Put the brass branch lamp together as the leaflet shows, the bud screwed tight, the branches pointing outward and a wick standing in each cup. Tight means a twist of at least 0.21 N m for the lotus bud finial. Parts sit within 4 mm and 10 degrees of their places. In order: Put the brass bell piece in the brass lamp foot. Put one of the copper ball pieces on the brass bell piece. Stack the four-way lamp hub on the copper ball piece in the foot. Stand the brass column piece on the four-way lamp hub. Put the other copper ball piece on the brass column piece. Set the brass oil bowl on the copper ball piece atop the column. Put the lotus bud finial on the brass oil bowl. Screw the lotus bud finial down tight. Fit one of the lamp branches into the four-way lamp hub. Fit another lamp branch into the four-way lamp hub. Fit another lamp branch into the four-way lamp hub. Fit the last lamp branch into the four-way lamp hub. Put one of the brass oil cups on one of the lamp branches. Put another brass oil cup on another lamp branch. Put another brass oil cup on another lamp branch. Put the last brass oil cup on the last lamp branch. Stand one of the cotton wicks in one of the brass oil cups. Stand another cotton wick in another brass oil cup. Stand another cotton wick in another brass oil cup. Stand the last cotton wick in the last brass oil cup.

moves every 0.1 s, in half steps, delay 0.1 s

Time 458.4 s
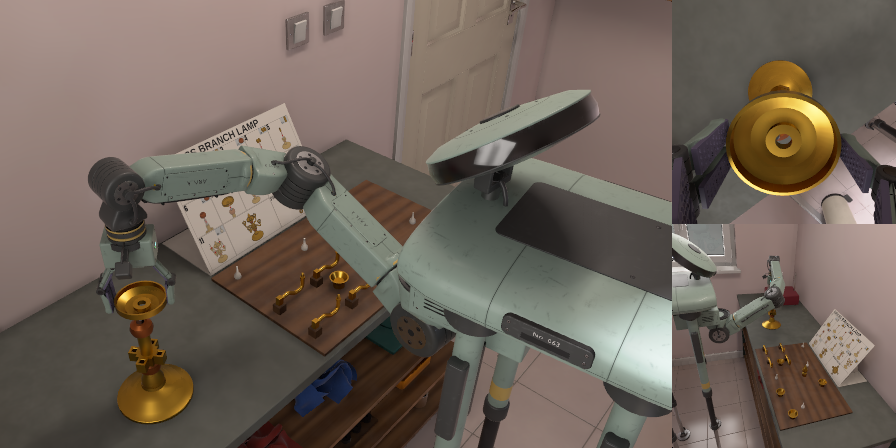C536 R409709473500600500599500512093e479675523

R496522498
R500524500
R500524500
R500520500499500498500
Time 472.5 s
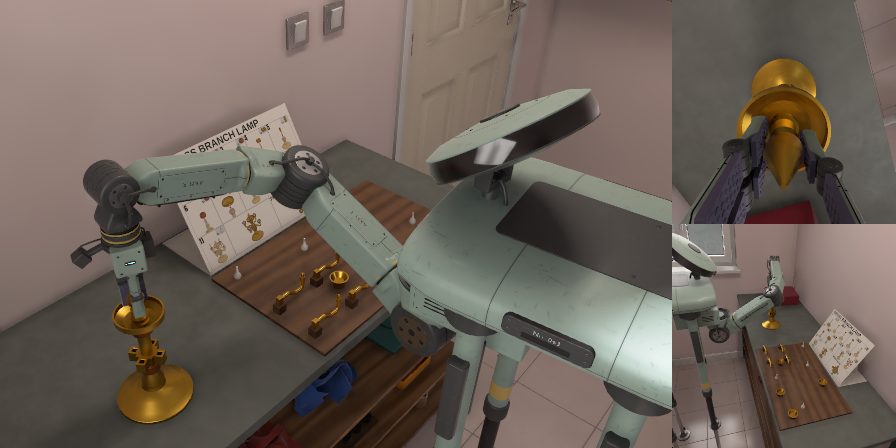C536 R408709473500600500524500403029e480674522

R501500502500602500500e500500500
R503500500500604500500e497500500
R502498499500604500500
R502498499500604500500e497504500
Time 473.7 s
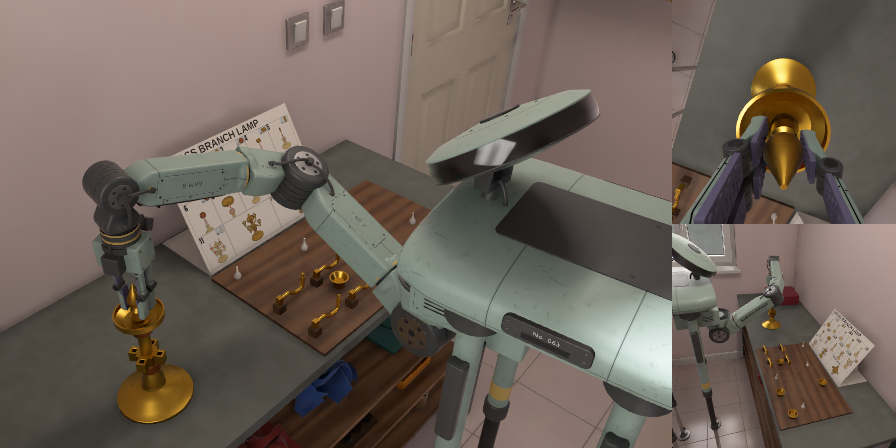C536 R408709473500600500407500537029e480673522

R502500499500514500500
hold
hold
hold
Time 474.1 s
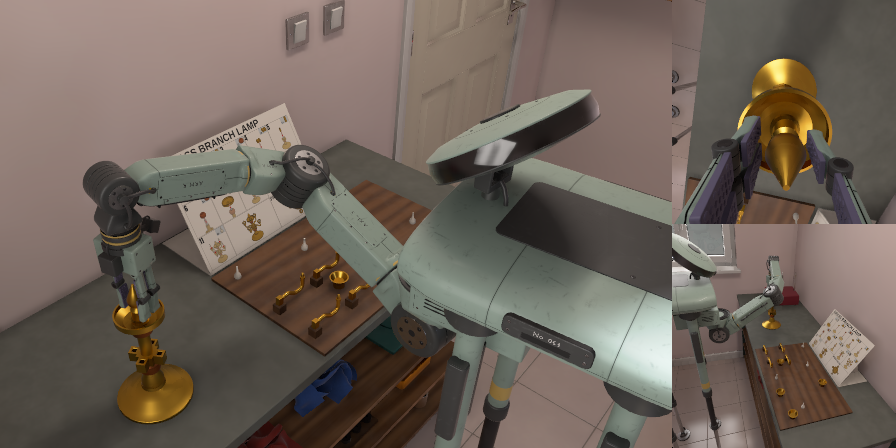C536 R408709472500600500410500543041e480673522

R500500500500494500500
R500500500500474500500
R500500500500448500500
R500500500500422500500
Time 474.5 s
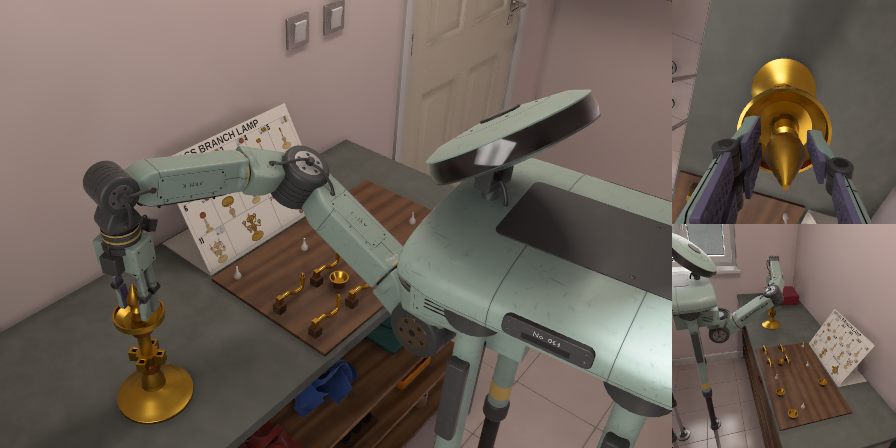C536 R408709473500600500403500524041e479674522

R500500500500406500500
R500500500500398500500
R501500502500396500500e485528504
R500500500500394500500
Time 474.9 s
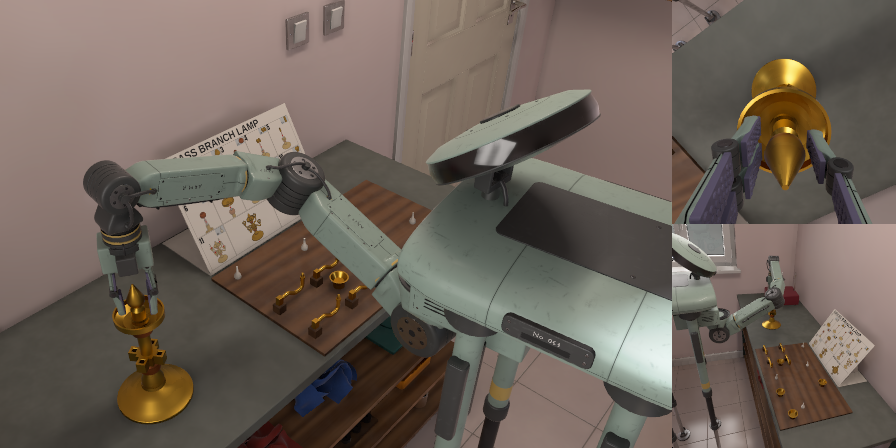C536 R409709473500600500412500452041e477679523

R500502500502394499500
R500500500502394499500
R500500500500396500500
R500500503500398500500e501500502
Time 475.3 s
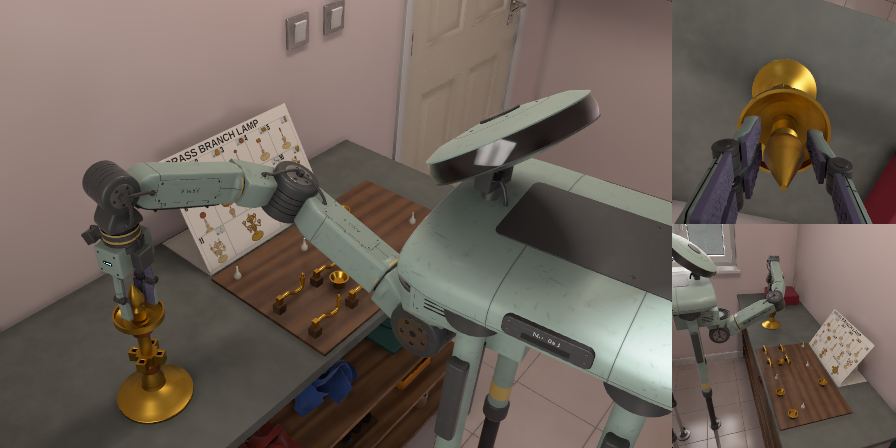C536 R409709473500600500473500404041e474683523

R500500500500396500500
R500500500500396500500
R500502500500394500500e500496500
R498500501500396500500
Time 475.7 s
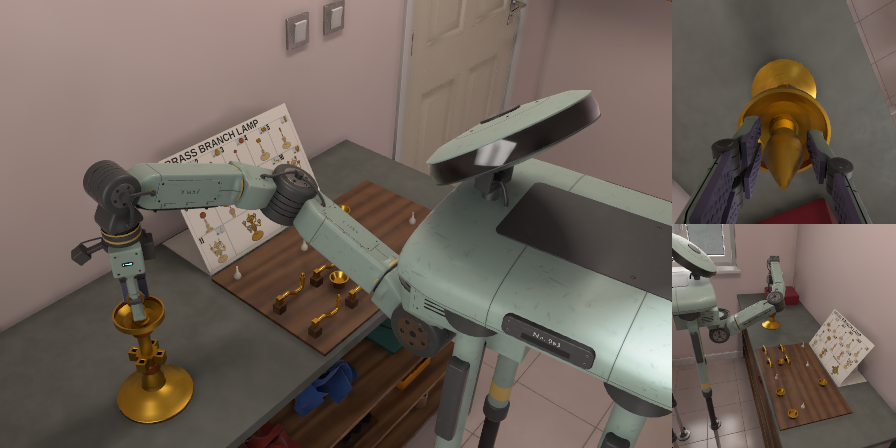C536 R408709473500600500550500413041e474683523

R500498500500398500500
R499500498500396500500e502494499
R498502501500396500500
R500498500500396500500
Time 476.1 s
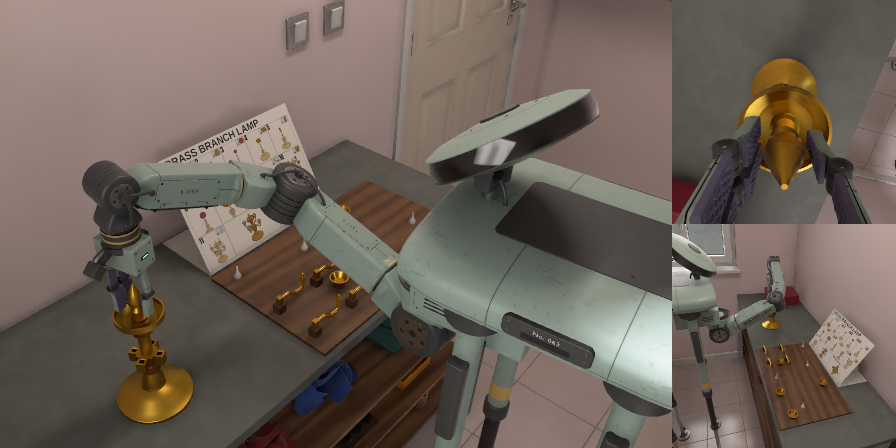C536 R408709473500600500596500473041e474683523

R499500498500394500500e500498497
R499500498502394499500e506488498
R501500502502396499500
R500500500500398500500e500500500
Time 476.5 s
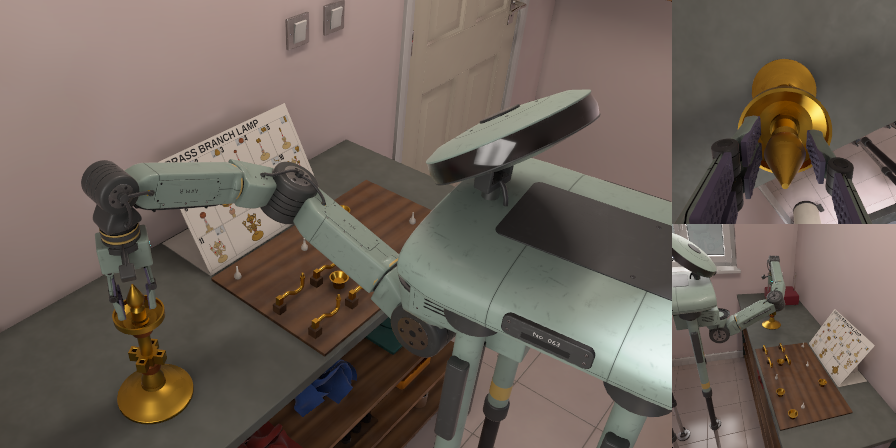C536 R408709473500600500587500550041e474683523

R499502498500398500500e506494500
R502498499500414500500
R500500500500434500480
R498502501500464500500
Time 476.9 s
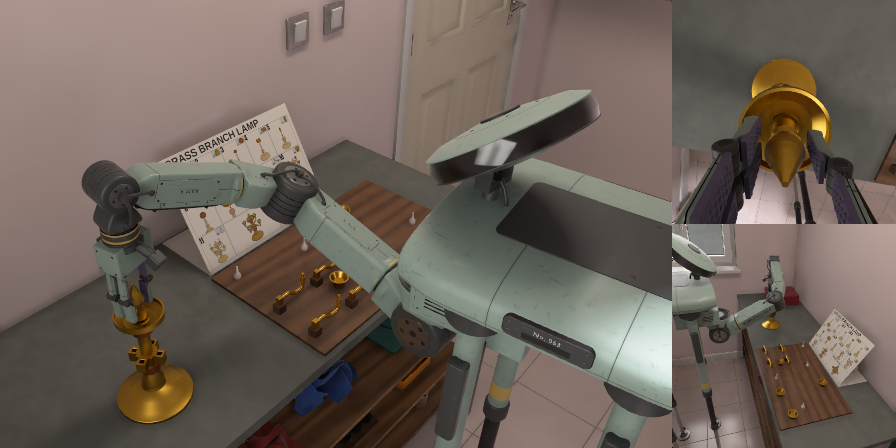C536 R408709473500600500539500592040e474683523

R500500500
hold
hold
hold
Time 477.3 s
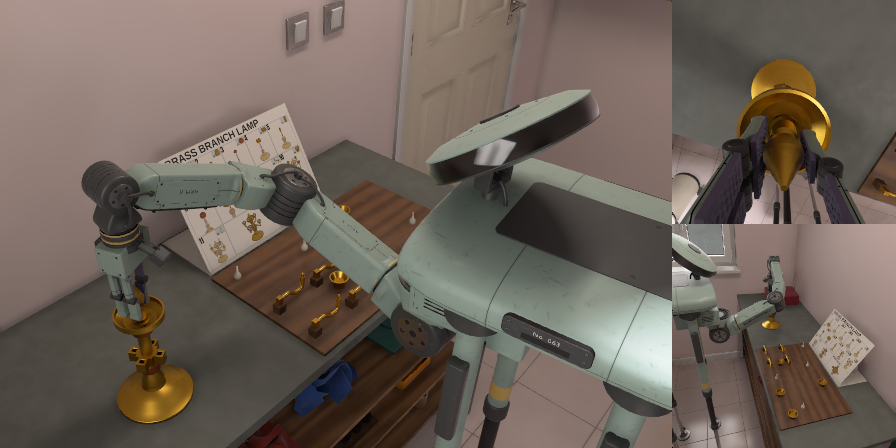C536 R408709473500600500534500594029e474684523

hold
hold
R502498499500526500504
R502498499500554500500
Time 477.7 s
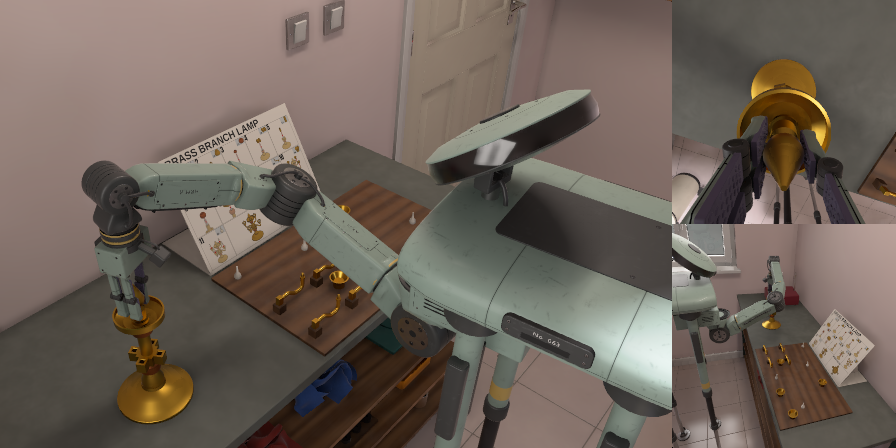C536 R408709473500600500541500591029e474683523

R502498499500578500500
R500498500500596500500
R500498500500602500500
R500498500500602500500
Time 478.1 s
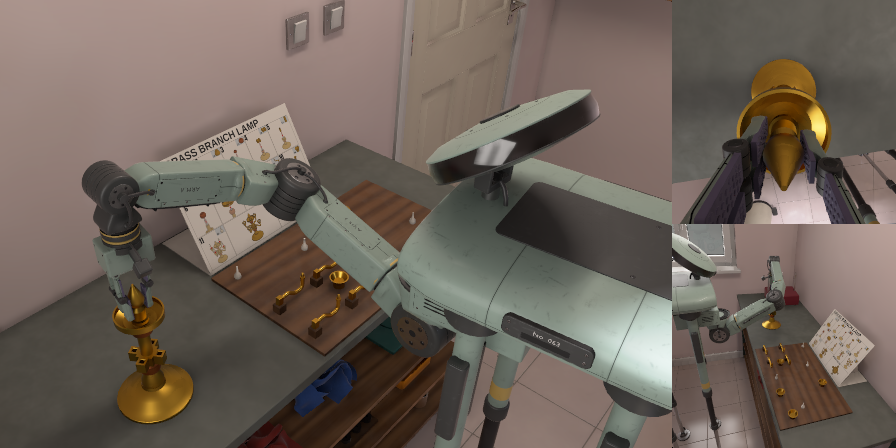C536 R408709473500600500589500546029e476680523

R500498500500602500500
R500498500501604502500
R500498500501606502500
R500498500500604500500
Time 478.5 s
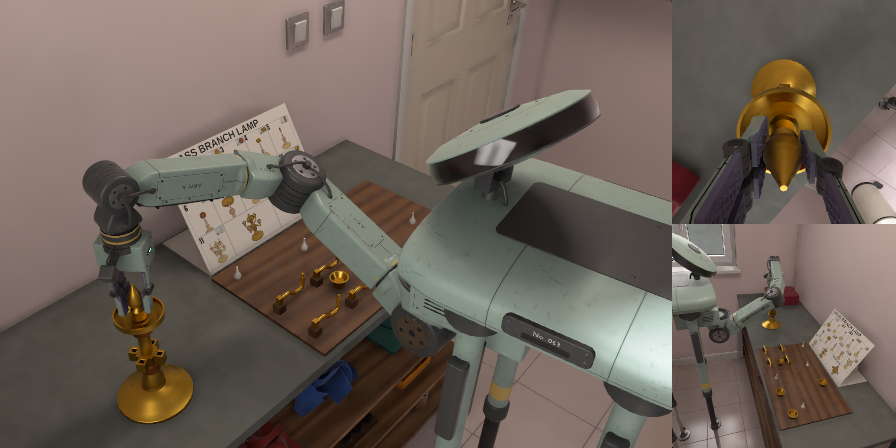C536 R408709473500600500596500471029e479675522

R500498500500604500500e506494500
R500498500500602500500
R500498500500604500500e498504501
R500498500501606502500
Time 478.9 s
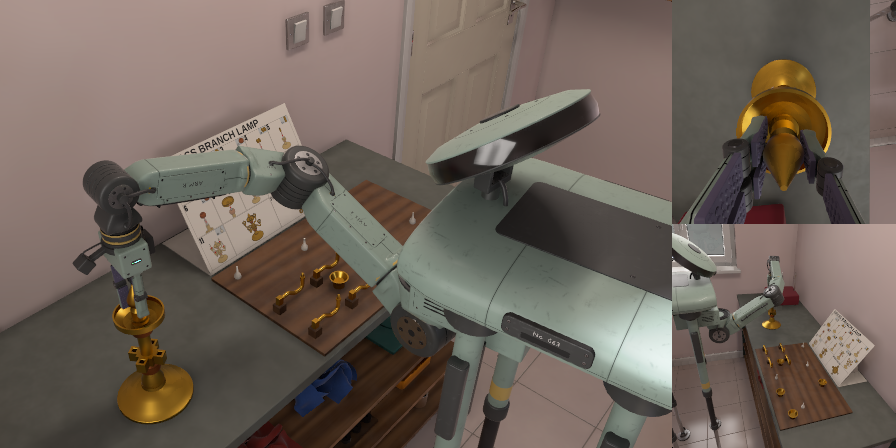C536 R408709473500600500547500412029e479674522

R500498500501604502500e504494499
R500498500500606500500e498504501
R500498500500602500500
R500498500500602500500e497502500
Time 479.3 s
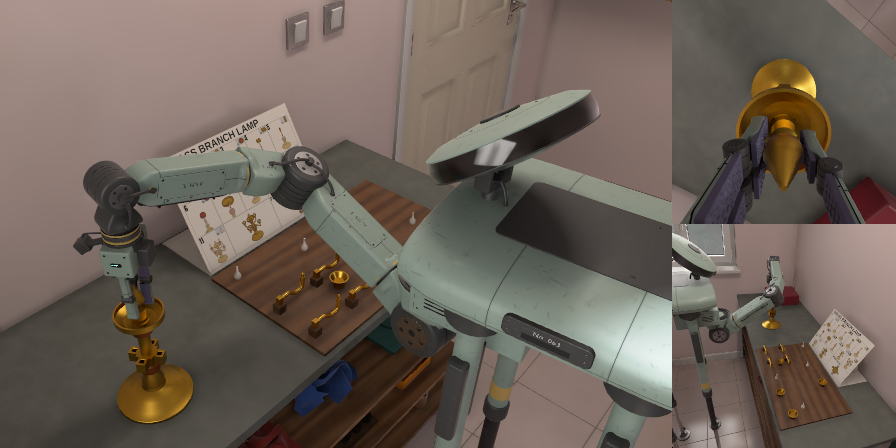C536 R408709473500600500471500404029e480673522

R500498500500604500500
R500498500500604500500e499502498
R500498500500604500500e497504500
R502498499500602500500e500498500
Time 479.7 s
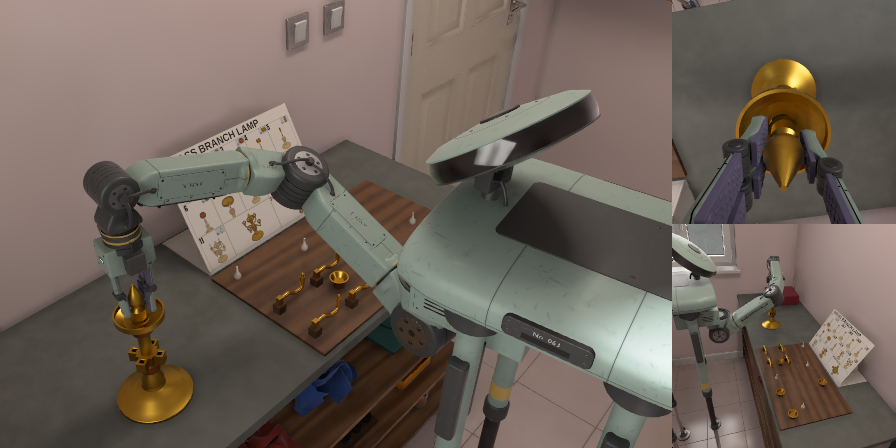C536 R408709473500600500412500453029e479674522

R502498499500604500500e497502500
R502498499500600500500
R502498499500588500500
R502498499500566500512
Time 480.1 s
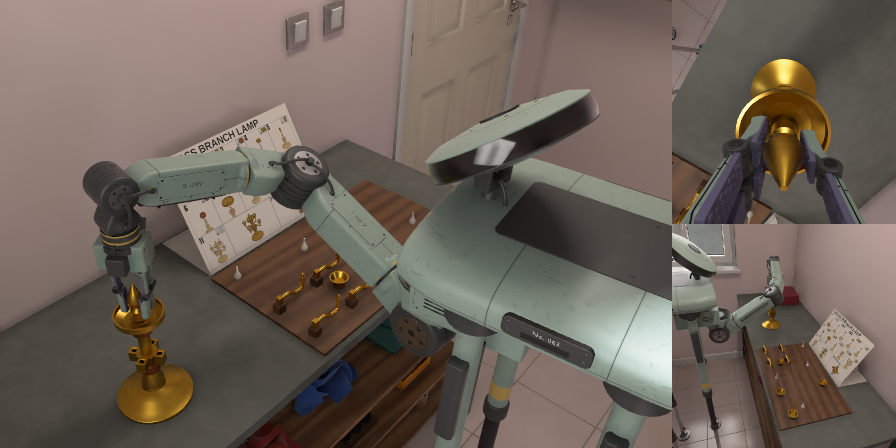C536 R408709473500600500403500524029e480672522

R502498499500536500500
hold
hold
R498502501500496500500
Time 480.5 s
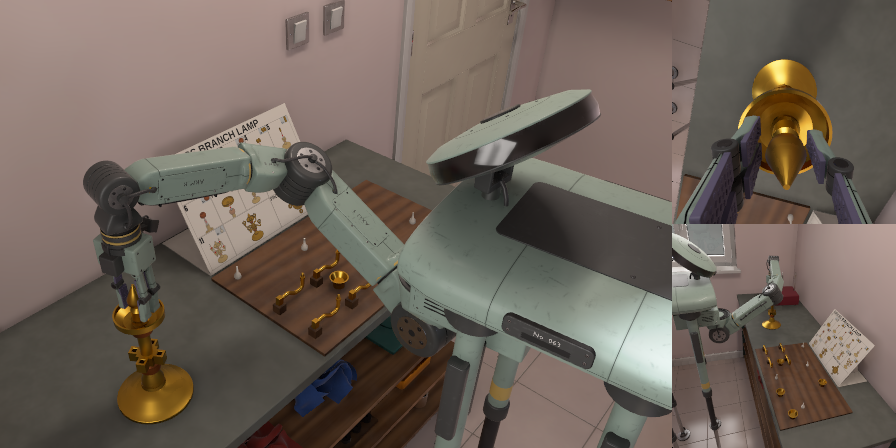C536 R408709472500600500408500539041e481671521

R500500500500474500500
R501500502500448500500
R501500502500422500500
R500502500500402500500
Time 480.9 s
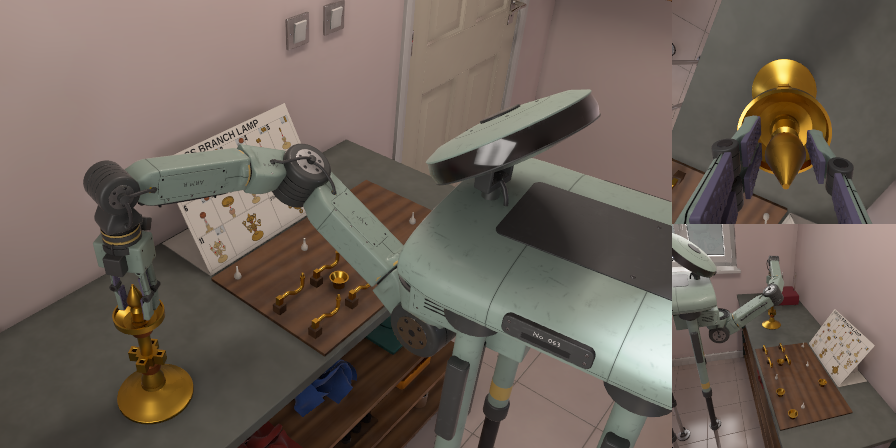C536 R409709473500600500400500503041e480673522

R500500500500398500500e483530504
R500500500500396500500
R500500500500394500500
R500500500500396500500
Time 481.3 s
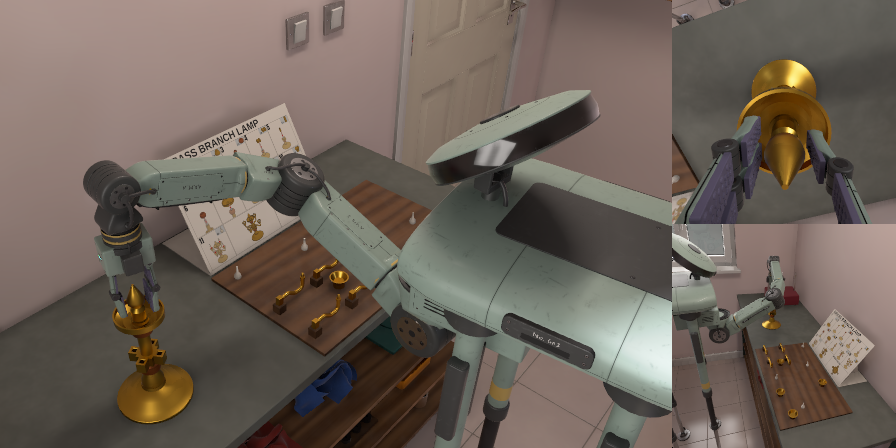C536 R409709473500600500427500432041e477679523

R500500500500394500500
R500502500500396500500
R500500500501394502500
R500500500501394502500e497502500
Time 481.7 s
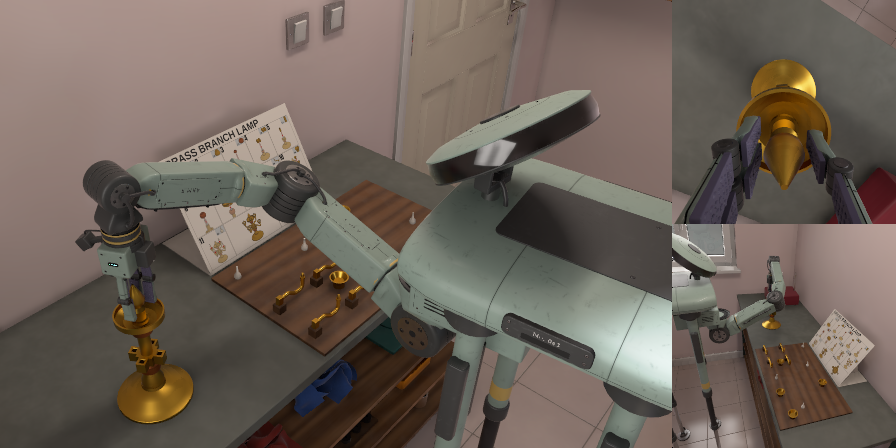C536 R408709473500600500498500400041e475683524

R498500501502396499500
R500500503502396499500
R500502500500396500500e504494502
R500500500500394500500
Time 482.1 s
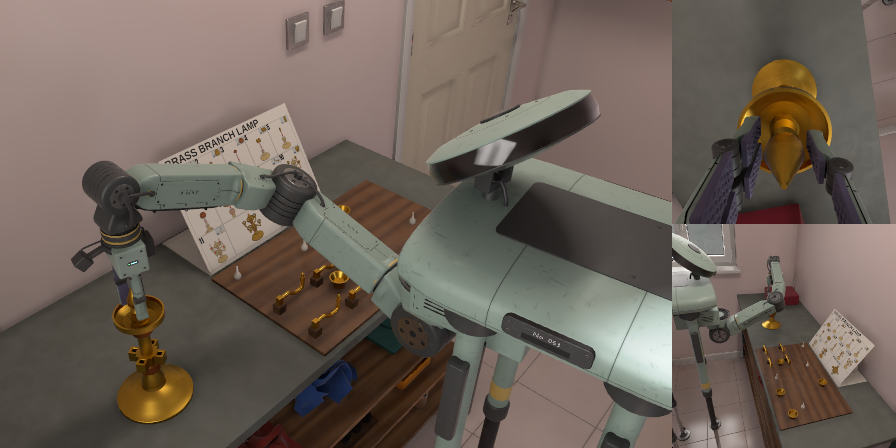C536 R408709473500600500569500428041e474683523

R500498500500394500500
R499500498500392500500e500500500
R497502500500394500500e504490499
R500498500500398500500
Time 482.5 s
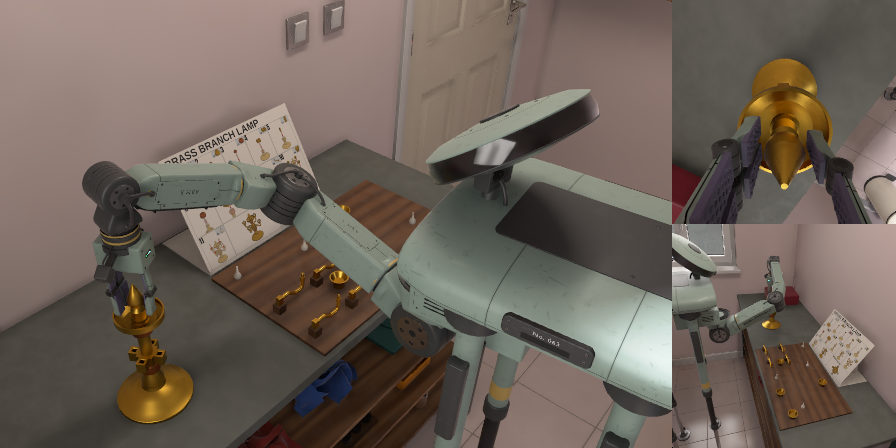C536 R408709473500600500600500499041e474683523

R500500500500396500500e500500500
R500502500500394500500e503494500
R500500500502394499500
R500498500500398500500
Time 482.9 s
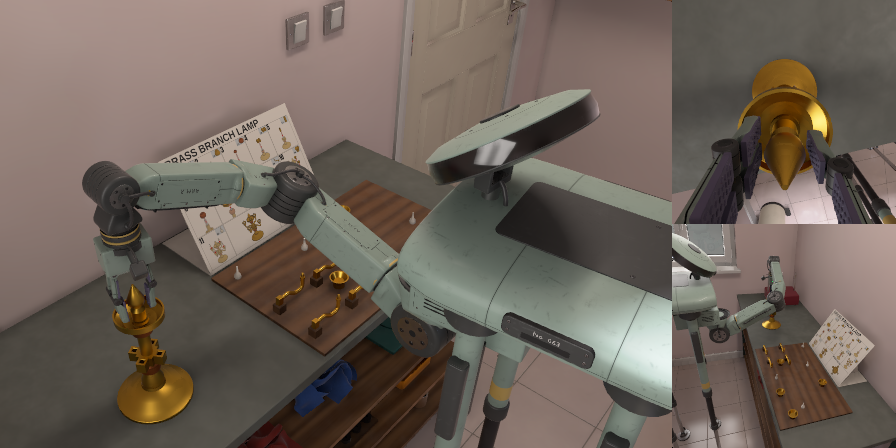C536 R408709473500600500571500570041e474683523

R500500500500414500500e503492500
R500500500500436500481
R502498499500462500500
hold
